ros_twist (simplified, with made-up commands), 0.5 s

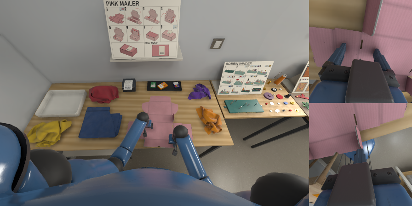R 331 -108 81, 0 0 -100, -1 -100 0, 0. L 464 109 17, 15 0 -99, 0 -100 0, 86. Base. Camera 94 6 919, 55 5 -83, 9 -100 0

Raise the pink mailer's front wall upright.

right_twist: {linear: {x: 0.083, y: 0.000, z: -0.007}, angular: {x: 0.00, y: 0.00, z: 0.00}}
right_gripper: {position: 0.001}
left_twist: {linear: {x: 0.000, y: 0.000, z: 0.000}, angular: {x: 0.01, y: -0.03, z: 0.01}}
left_gripper: {position: 0.086}
cmd_vel: {linear: {x: 0.000, y: 0.000}, angular: {z: 0.000}}
